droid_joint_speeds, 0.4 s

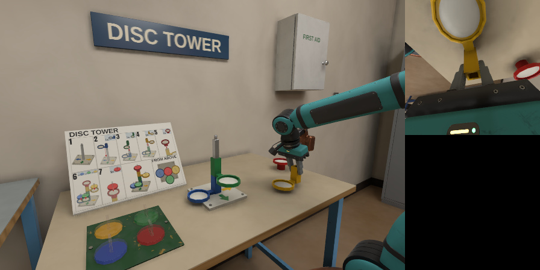R joints -17 -26 135 -21 75 103, 373 14 68, 6 -34 -94, 99 17 0, 29. Camera -235 631 369, 93 -31 -18, -32 -95 -2

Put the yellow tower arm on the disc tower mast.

[-0.30, -0.07, -0.13, 0.03, -0.09, -0.87, 0.87]
